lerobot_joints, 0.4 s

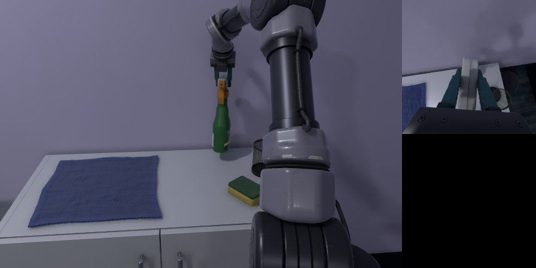R joints 93 37 21 74 -45 50 -159, 314 -882 302, -6 -53 -85, -100 10 1, 30. Camera 344 260 639, 4 -90 -43, -100 -5 1
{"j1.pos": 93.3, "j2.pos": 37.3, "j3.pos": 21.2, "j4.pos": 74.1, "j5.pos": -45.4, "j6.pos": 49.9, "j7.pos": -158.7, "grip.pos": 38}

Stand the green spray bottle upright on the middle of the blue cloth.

{"j1.pos": 88.2, "j2.pos": 34.4, "j3.pos": 20.3, "j4.pos": 78.6, "j5.pos": -47.7, "j6.pos": 49.6, "j7.pos": -151.4, "grip.pos": 25}
